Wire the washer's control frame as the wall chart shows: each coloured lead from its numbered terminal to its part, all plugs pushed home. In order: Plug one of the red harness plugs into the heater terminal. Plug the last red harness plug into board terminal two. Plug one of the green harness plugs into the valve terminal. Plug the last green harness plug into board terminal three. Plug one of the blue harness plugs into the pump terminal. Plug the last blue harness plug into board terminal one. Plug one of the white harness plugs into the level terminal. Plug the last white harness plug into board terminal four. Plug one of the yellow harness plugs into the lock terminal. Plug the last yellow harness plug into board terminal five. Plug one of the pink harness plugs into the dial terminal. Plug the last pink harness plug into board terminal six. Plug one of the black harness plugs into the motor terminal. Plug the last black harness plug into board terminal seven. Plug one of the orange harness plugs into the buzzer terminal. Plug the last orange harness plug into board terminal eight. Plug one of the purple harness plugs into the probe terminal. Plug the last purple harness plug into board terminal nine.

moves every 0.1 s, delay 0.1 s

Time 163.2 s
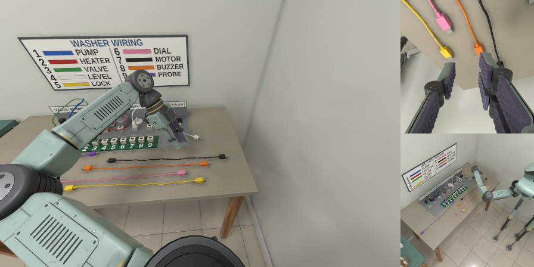C543 R476606353545588485532500595029e415571281 E495542

R501506548
R499507553
R499509555
R500511554
R502515552
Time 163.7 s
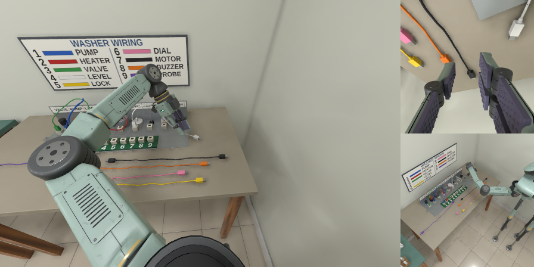C543 R476610378545588484532501595029e427571301 E495542

R506522544
R509527534
R510525519
R509521508
R505511502
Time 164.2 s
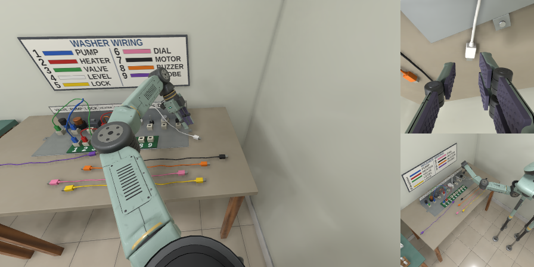C543 R479621398545588484532501595029e443576318 E495542

hold
hold
hold
hold
hold
R499500499
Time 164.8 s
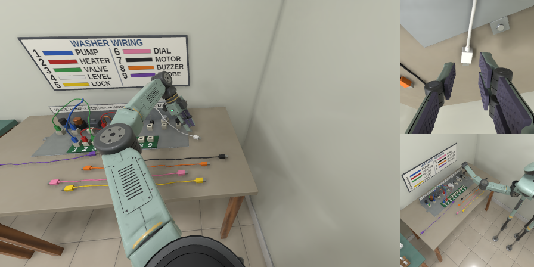C543 R481624398545588485532500595029e443577318 E495542

hold
hold
hold
R506505499500503500500
R512511497500506500500
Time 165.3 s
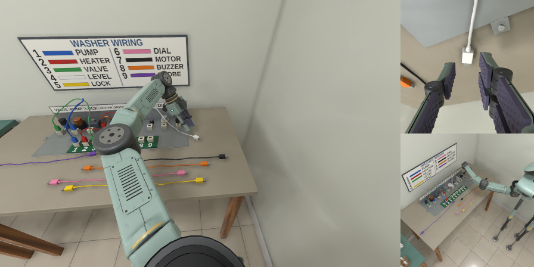C543 R481624398545588485532500595029e443577318 E495542

R515516496500507499500
R513518496500506499500
R508519497
R504518498500501500500
R501514499
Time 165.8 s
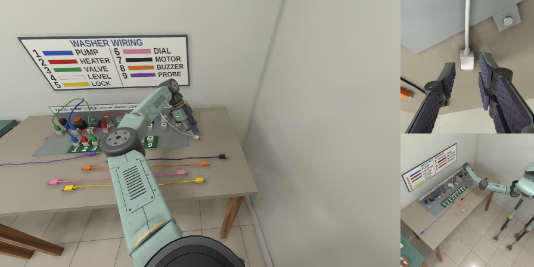C543 R487633396544588481541500591029e444581319 E495542

R500509500
hold
hold
R500500500500500500471
hold
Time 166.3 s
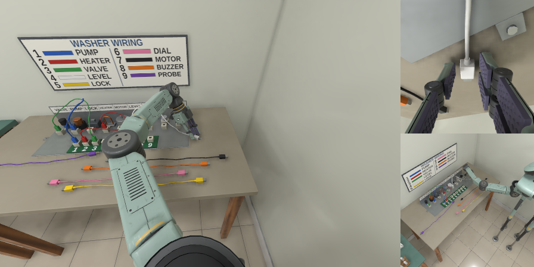C543 R487636396544588481541500591029e444583319 E495542

hold
hold
hold
hold
hold
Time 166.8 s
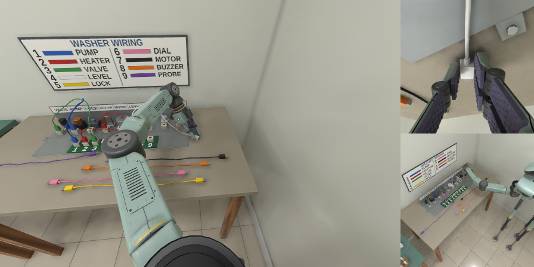C543 R487636396544588481541500591017e444583319 E495542

hold
hold
hold
R501485498501501501500
R504470494502502503500
R510456484504505507500
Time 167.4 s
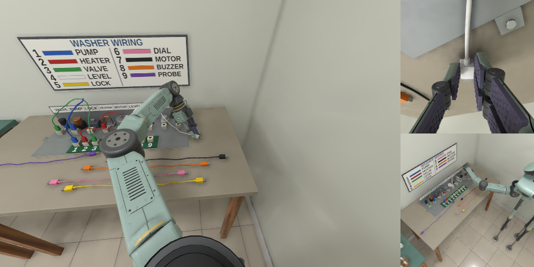C543 R487632396543588481542499591017e444582319 E495542

R516454474506509511500
R523461462508511514500
R527474454509511515500e486470482
R517488452510512515500
R501494453512514516500
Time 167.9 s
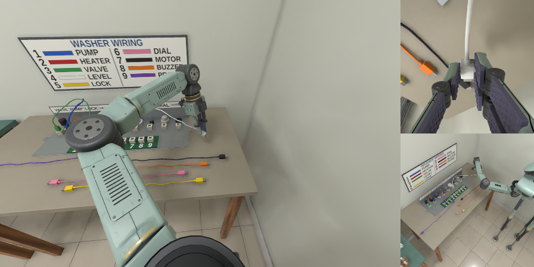C543 R498613378518598489556499583017e437565312 E495542

R475497463513514516500
R453498476513514515500
R439499485513513514500
R436499489514512512500
R436498493514511511500e470503446
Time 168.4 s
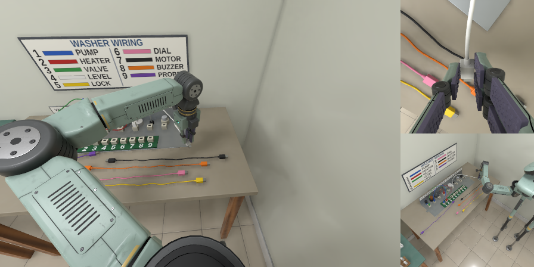C543 R478612363490599513576499565017e425555292 E495542

R436498495513511510500
R436499496513510509500
R436498497513510509500
R435498498514510508500
R437499499514510507500
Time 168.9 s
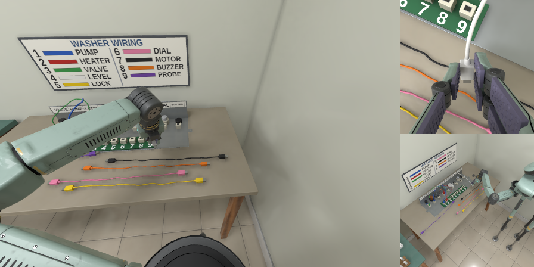C543 R444611359478589540587500549017e412559261 E495542

R435499499514509506500
R436498500514509506500
R436498501515510506500
R436499502516510505500
R436499504516510504500
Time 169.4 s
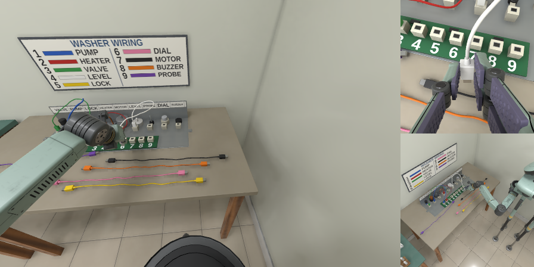C543 R409610359479573565595499532017e409574232 E495542

R437500507516510504500
R439501514516510504500
R446503523516510503500
R466511534512507502500
R487519539507504501500
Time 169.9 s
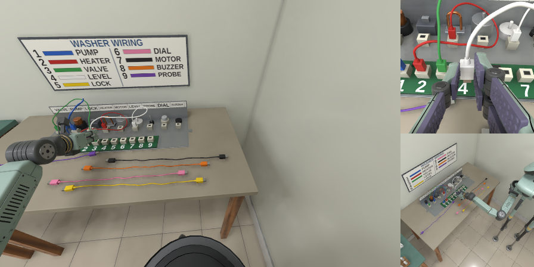C543 R378611365489550586599499514017e410594226 E495542

R499524531504502501500
R501523516
R502515507
hold
hold
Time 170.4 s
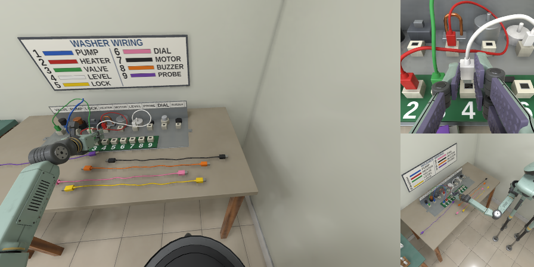C543 R376621376490545589599500511017e410604236 E495542

hold
hold
hold
R501504498
R501507496501501500500
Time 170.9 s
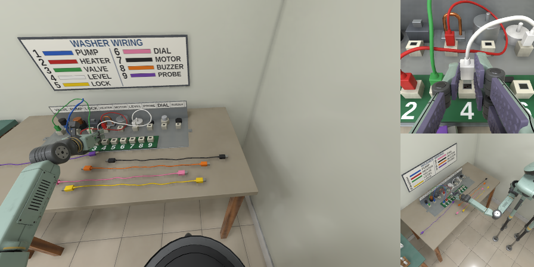C543 R376621376490546588599500511017e410603236 E495542

R501509499
R500508503
R500508504
R500507504
R500508502
